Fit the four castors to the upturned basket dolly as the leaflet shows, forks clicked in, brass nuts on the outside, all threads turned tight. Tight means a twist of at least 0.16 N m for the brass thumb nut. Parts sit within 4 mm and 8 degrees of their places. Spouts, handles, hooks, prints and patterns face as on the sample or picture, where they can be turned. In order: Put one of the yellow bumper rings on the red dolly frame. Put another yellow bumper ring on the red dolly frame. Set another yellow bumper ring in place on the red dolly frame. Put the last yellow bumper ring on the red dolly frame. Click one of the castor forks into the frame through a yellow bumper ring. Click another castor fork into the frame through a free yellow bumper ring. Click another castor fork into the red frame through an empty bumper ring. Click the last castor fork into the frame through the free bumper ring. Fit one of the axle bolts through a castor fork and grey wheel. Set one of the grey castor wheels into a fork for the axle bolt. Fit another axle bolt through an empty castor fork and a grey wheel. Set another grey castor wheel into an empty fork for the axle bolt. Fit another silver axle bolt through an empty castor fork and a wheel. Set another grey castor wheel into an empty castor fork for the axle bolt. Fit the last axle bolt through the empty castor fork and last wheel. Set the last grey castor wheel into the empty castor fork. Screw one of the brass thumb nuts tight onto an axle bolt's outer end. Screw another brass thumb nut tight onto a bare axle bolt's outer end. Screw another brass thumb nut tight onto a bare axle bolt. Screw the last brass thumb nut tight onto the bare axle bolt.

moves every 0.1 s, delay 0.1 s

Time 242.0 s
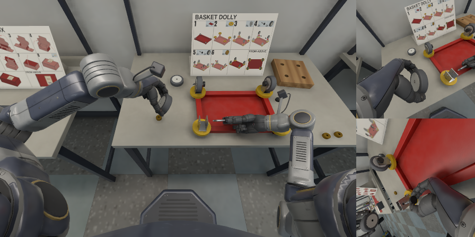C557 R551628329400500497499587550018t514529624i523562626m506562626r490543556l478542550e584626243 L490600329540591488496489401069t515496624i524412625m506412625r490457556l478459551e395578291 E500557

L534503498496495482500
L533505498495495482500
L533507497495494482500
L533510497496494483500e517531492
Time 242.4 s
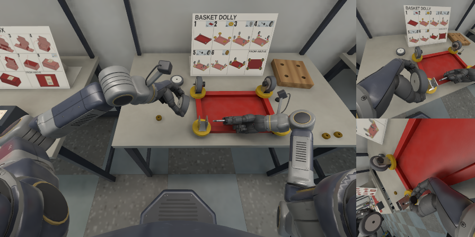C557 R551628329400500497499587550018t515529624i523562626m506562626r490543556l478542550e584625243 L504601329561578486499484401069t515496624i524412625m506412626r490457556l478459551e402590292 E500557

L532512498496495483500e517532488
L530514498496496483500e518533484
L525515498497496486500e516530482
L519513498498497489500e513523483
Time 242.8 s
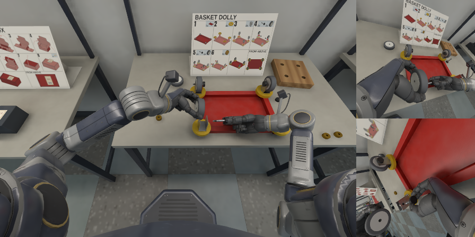C557 R551628329400500497499587550018t515529624i523562626m506562626r490543556l478542550e584625243 L520607328582556487501476403069t515495624i524412625m506412626r490457556l478459551e410604287 E500557

R499499499 L511510498498498493500e508515488
L505507498499499497500e504508493
L501504499500499499500e501503497
Le500501499
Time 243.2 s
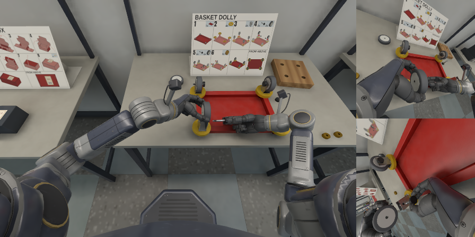C557 R551628329400500497499587550018t515529624i523562626m506562626r490543556l478542550e583625243 L525610328587549488502474403069t515495624i524412625m506412626r490457556l478459551e414611282 E500557

hold
hold
Lt502484500i498507500m501508499
L499499499
R499499499
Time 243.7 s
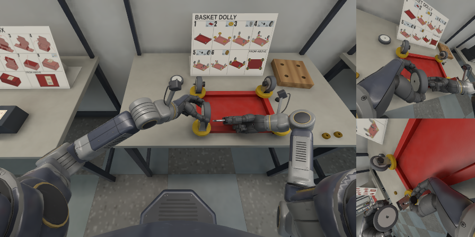C557 R551628329400500497499587550018t515529624i523562626m506562626r490543556l478542550e584625243 L525611328587548489502474403069t515495624i523411625m506412625r490457556l478459551e414612281 E500557

L498499499
Rt501514496i499489496
R499500499 L499499499
hold
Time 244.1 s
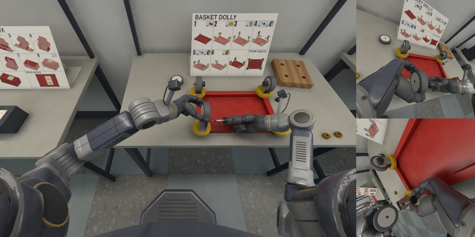C557 R551628329400500497499587550018t514528624i524562626m506562626r490543556l478542550e584625243 L525611328587549489502474403069t516495625i523411625m506412625r490457556l478459551e414611281 E500557

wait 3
Rt503515496m500494498
Rt503516495i498489496m500494497
hold
Rt503517495m500493497
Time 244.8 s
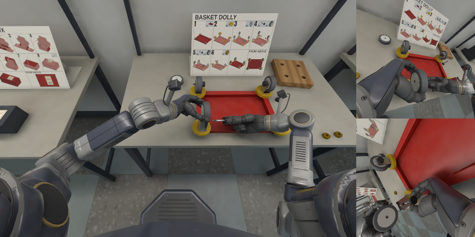C557 R551628329400500497499587550018t514528624i525561626m506562626r490543556l478542550e583626243 L525611328587549489502474403069t516495625i523411625m506412625r490457556l478459551e414611281 E500557

R499499499i497489496
R496499499500501500500t504518494e500500498 L500501499
R494499498500502499500i497488496 L500503500
R493499498t504519494 L500505500t500485499i500508500
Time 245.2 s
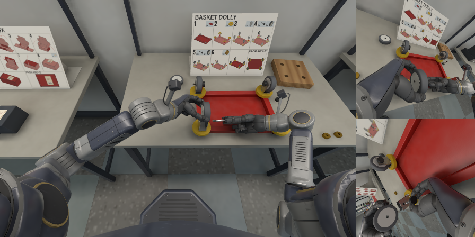C557 R550628329400500498499587550018t514528624i524561625m506561625r490543556l478542550e583626243 L525611328587549489502474403069t516495625i523411625m506412625r490457556l478459551e414612281 E500557

R493499499501501499500 L500507500500501500500
R495499499t503519494m500493497 L500510500
Ri498487495 L499512500
Rt502520494m500492497 L499513499
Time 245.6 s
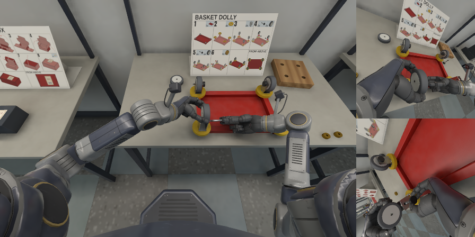C557 R548628329400502500501586550018t515529624i524562626m506561625r490543556l478542550e581627242 L525615329587549488501474404069t515496624i524412625m507412625r490457556l478459551e414613280 E500557

Ri497486495 L500514499
L500515499
L499515499e499503493
L499514499e498502494
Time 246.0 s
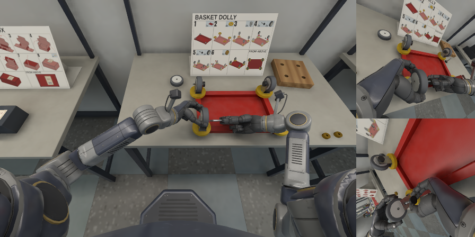C557 R548628329400502500501586550018t514528624i524561625m506561625r490543556l478542550e581627242 L525621329587549488501474404069t515496624i524412625m507412625r490457556l478459551e414615276 E500557

L500512499e499502495
Rt503514496i499490497m500496498 L500508499
L499505499t502484500i499507500m499508499
hold
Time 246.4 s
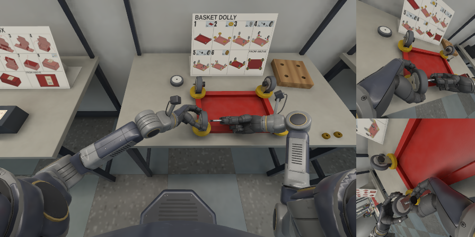C557 R548628329400502500501586550018t515528624i524562626m506561625r490543556l478542550e581627242 L525627329587549488501474404069t515496624i524412625m507412625r490457556l478459551e414616273 E500557

Rm500495498
hold
hold
Rt502515496i497489497m500494498
Rt502516496
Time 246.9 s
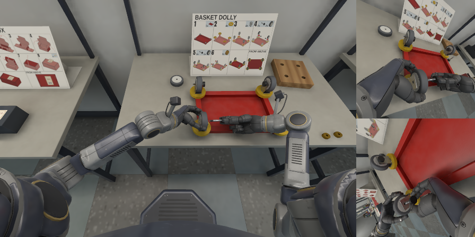C557 R548628329400502500501586550018t515528624i525562626m507562625r490543556l478542550e581627242 L525627329587549488501474404069t515496624i523412625m506412625r490457556l478459551e414616273 E500557

Ri497488496
hold
hold
R499500499500501500500t503515496i498490497m499495498 L500500499
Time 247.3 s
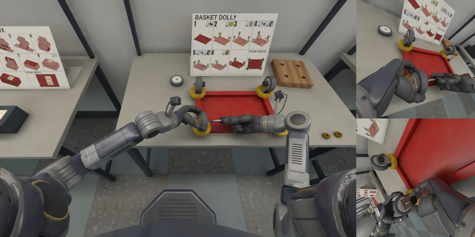C557 R548628329400502500501586550018t515528624i524562626m507561625r490543556l478542550e581627242 L525627329587549488501474404069t515496624i523412625m506412625r490457556l478459551e414616273 E500557

R498500498
R497500498500502501500
R495500498
R494499498500501500500
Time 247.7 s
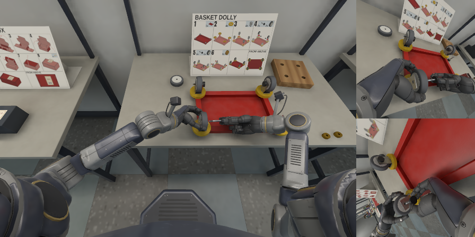C557 R547628329400501502502587550018t515528624i524562626m506561625r490543556l478542550e579627241 L525628329586549488501474404069t515496624i523412625m506412625r490457556l478459551e414616273 E500557

R493499498500501500500 Lt500484500m501507499
R493500499
R492500499t502516495i498489496
R491499499
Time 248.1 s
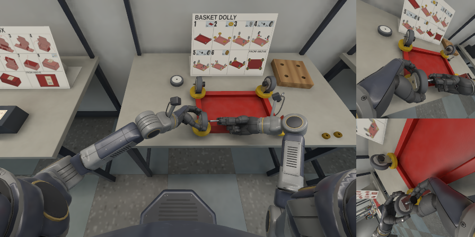C557 R545628329400501503502587550018t515528624i524562626m506561625r490543556l478542550e576628240 L525628329587549488501474404069t515496624i523412625m506412625r490457556l478459551e414616273 E500557

R490499499
R490499499
R489499498t502517495i498488496m500494498
R488500498t502518495
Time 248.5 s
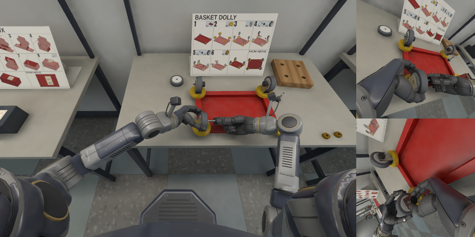C557 R541628329400501503502587550018t515528624i524562626m506561625r490543556l478542550e574629240 L525628329587549488501474404069t515495624i523412625m506412625r490457556l478459551e414616273 E500557

R488500499i498487496
R490499499m500493497
R492499499
R494500499t502519494i498487495
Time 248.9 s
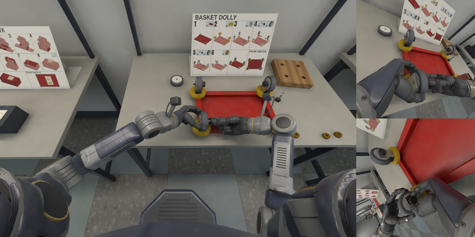C557 R536628328400501503502587550018t515529624i524562626m506561625r490543556l478542550e570630240 L525628329587549488501474404069t514495624i523412625m506412625r490457556l478459551e414616273 E500557

R496500499t502520494
R498499499m500492497
hold
hold
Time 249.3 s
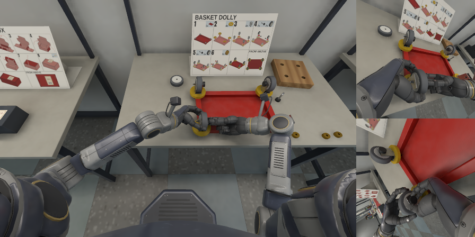C557 R534628328400501503502587550018t514529624i524561626m506561625r490543556l478542550e569630240 L525628329587549488501474404069t514495624i523412625m506412625r490457556l478459551e414616273 E500557

hold
Lt502484500m500508499
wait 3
Rt502511497i498494498m500496498 L499500499t501492500i500504500m500504500
Rt501500500i500499500m500499500 Lt499500500i500501500m500500501
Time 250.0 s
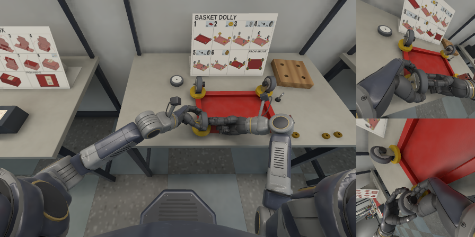C557 R534628328400501503502587550018t514528624i524561626m506561625r490543556l478542550e569630240 L525628329587549488501474404069t515496624i523412625m506412625r490457556l478459551e414616273 E500557

Rt500498500i500501500m500502500 Lt500502500i500498500m500498500
Rt500498500i500503500m500503500 Lt500503500i500497500m500497500
Rt500497500i500504500m500505500 Lt500503500i500496500m500496499
Rt500496500i500507500m500507500r500499502l500499501 Lt500505500i500494500m500494500r500501502l500501501
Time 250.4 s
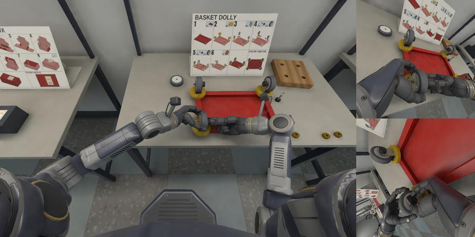C557 R534628328400501503502587550022t514526624i525563626m506563625r490543556l478542550e569630240 L525628329587549488501474404073t515498624i524410625m506410626r490457556l478459551e414616273 E500557

Rt500498500i500507499m500507500r501497503l501498505 Lr500503503l501502505
Rt500501500i499506499r500498506l500499504 Lr500502506l500501504
Ri499503500m501504501r500499504l501498506 Lr500501504
Ri500499500r500500503 Lr500500503l501500505
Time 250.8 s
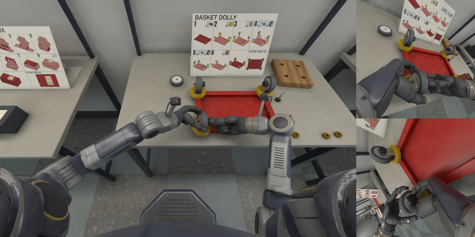C557 R534628328400501503502587550031t514523624i524570625m506569625r490540559l478540554e569630240 L525628329587549488501474404084t515503624i524404625m506404626r490460559l478460554e414616273 E500557

Rm501502501r500500502l501499504 Lr500500502l501501504
Ri500498500r500500502 Lr500500502l501501504
Rm500501501r500500502 Lr500500502
Rr500500502 Lr500500502
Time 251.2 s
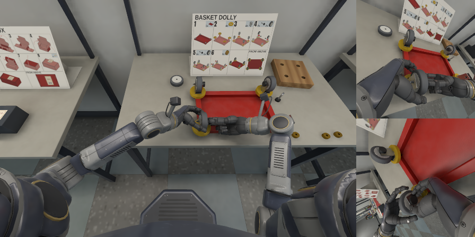C557 R534628328400501503502587550030t515525624i524569625m507570625r490540563l479539559e569630240 L525628329587549488501474404084t515503624i524404625m506404626r490460563l479461559e414616273 E500557

Rr500500502 Lr500500502
Rm500501501r500500502 Lr500500502
hold
Rm500500501
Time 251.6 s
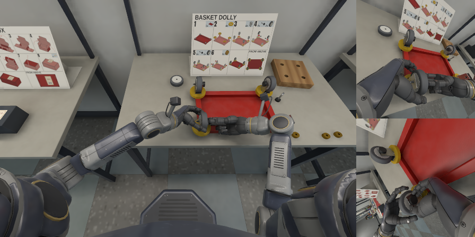C557 R534628329400501503502587550029t515525624i524569625m506570625r490540565l479539559e569630240 L525628329587549488501474404084t515503624i524404625m506404626r490460565l479461560e414616273 E500557

hold
hold
hold
hold
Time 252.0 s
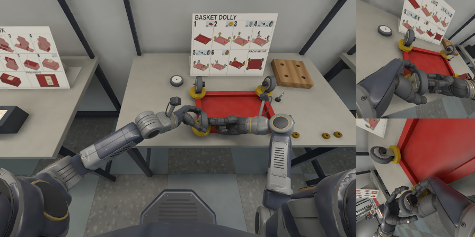C557 R534628329400501503502587550029t515525624i524569625m506569626r490540566l479539559e569630240 L525628329587549488501474404084t515503624i524404625m506404626r490460566l479461560e414616273 E500557

Rm500500499
hold
hold
R501499499 L495495500
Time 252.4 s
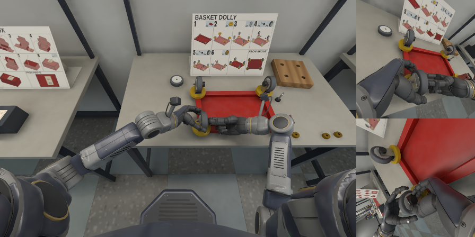C557 R534628328400501503502587550029t515525624i524569625m506570625r490540566l479539559e569630240 L525628329587549488501474404084t515503624i524404625m506404626r490460566l479461560e414616273 E500557

R504499499e507499499 L489490501
R509496499 L481485502
R514492499 L478482502
R519486501501499498500 L481485501
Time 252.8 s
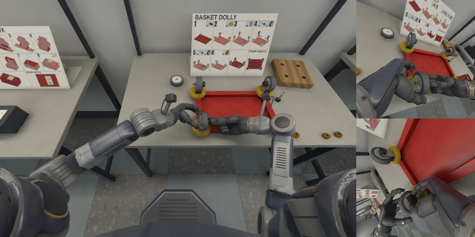C557 R535628328400501503502587550029t515525624i524569625m506570625r490540566l479539559e572630240 L522625329587549488501474404084t515503624i524404625m506404626r490460566l479461560e410614273 E500557

R524481504502498495500t500495500i500505500m500504500 L486489501e486490500
R527476508503497492500m500505500 L493494500e492493501
R528473511504495489500 Le497497501
R528473514506494486500t501498500i500502500
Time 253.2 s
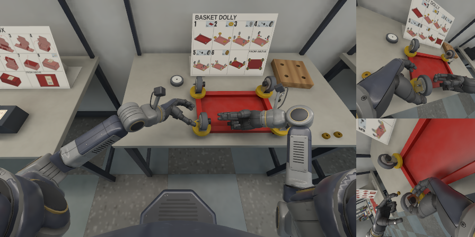C557 R546620330400508500507585552036t514522624i524572625m506572625r490540566l479539559e586625244 L514619330587549488501474403084t515503624i524404625m506404626r490460566l479461560e405610272 E500557

R528474515506494485500
R529477515506494485500 L499499499
R530481516507493485500 L499499499
R531486516507493485500e525469519
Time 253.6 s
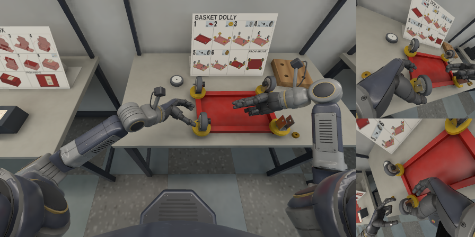C557 R559610337405530492520577560039t515520624i524574625m506574625r490540566l479539559e603612255 L514619330587549488501474404084t515503624i524404625m506404626r490460566l479461560e405610272 E500557

R533491517506494484500e522470516
R534494517506494484500e517473515
R534496517507494484500e513476514
R533497518507494484500e510478513
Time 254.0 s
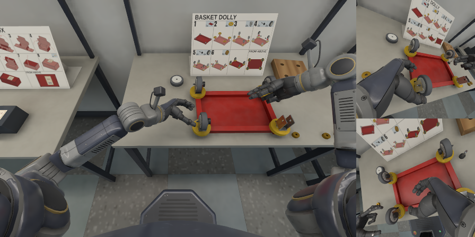C557 R574606344416552487529565570039t515520624i524574625m506574625r490540566l479539559e613599263 L514619330587549488501474404084t515503624i524404625m506404626r490460566l479461560e404610272 E500557

R533498517506493484500e508479512
R533498517506493484500e507479511
R533498517506494484500e506480510
R533498517507494484500e505482509
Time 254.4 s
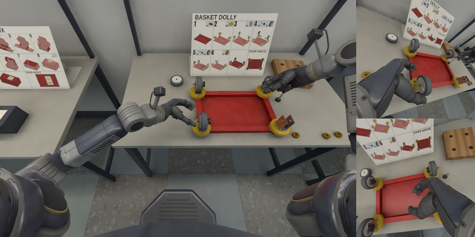C557 R590606353432572485535550579039t515520624i524574625m506574625r490540566l479539559e617589268 L514619330587549488501474404084t515503624i524404625m506404626r490460566l479461560e404610272 E500557

R533498517507494484500
R532500516506494484500
R531504516506494484500
R528510515507493484500
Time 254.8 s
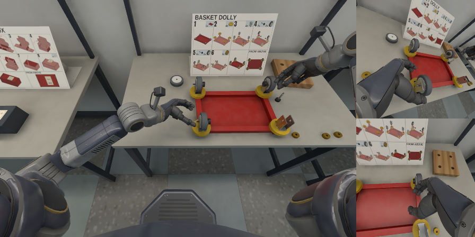C557 R605607360453587486537534586039t515520624i524574625m506574625r490540566l479539559e618582271 L514619330587549488501474404084t515503624i524404625m506404626r490460566l479461560e404610272 E500557

R526515513507493484500
R525520512506494484500
R524524512506494484500e499505498
R522526511506494485500
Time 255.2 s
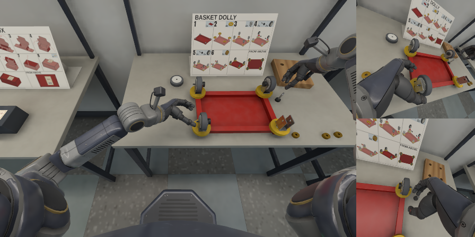C557 R619614367476597491534517592040t515520624i524574625m506574625r490540566l479539559e618582272 L514619330587549488501474404084t515503624i524404625m506404626r490460566l479461560e404610272 E500557

R521526509506495486500
R515524507505496489500
R510521505504497493500
R505515502502498496500
